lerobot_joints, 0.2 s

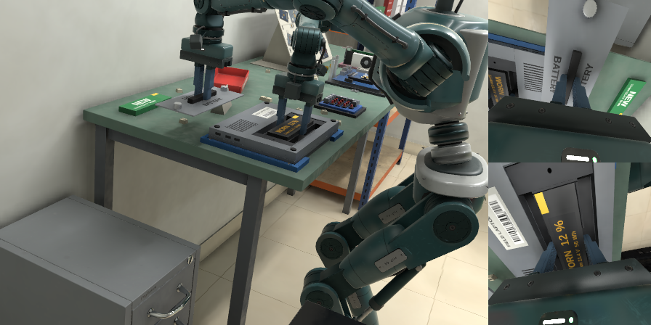R joints 95 -14 -94 86 -85 85 -159, 314 165 42, 1 1 -100, -98 19 -1, 52. L joints -55 142 48 86 -60 75 113, 517 262 107, -1 0 -100, 98 -18 0, 13. Torso joints 322. Base. Camera 110 1409 461, 22 -89 -39, -95 -29 12
{"right_j1.pos": 95.3, "right_j2.pos": -14.1, "right_j3.pos": -93.8, "right_j4.pos": 86.2, "right_j5.pos": -85.0, "right_j6.pos": 85.0, "right_j7.pos": -159.3, "right_grip.pos": 47, "left_j1.pos": -54.8, "left_j2.pos": 141.7, "left_j3.pos": 47.6, "left_j4.pos": 85.9, "left_j5.pos": -60.5, "left_j6.pos": 75.4, "left_j7.pos": 113.3, "left_grip.pos": 12, "t1.pos": 322.2, "forward.pos": 0.0, "left.pos": 0.0, "turn_left.pos": 0.0}

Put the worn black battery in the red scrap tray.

{"right_j1.pos": 96.7, "right_j2.pos": -14.0, "right_j3.pos": -92.1, "right_j4.pos": 86.1, "right_j5.pos": -83.7, "right_j6.pos": 86.4, "right_j7.pos": -159.4, "right_grip.pos": 38, "left_j1.pos": -54.7, "left_j2.pos": 141.7, "left_j3.pos": 47.6, "left_j4.pos": 86.0, "left_j5.pos": -60.5, "left_j6.pos": 75.4, "left_j7.pos": 113.3, "left_grip.pos": 0, "t1.pos": 322.4, "forward.pos": -0.1, "left.pos": 0.1, "turn_left.pos": 0.0}
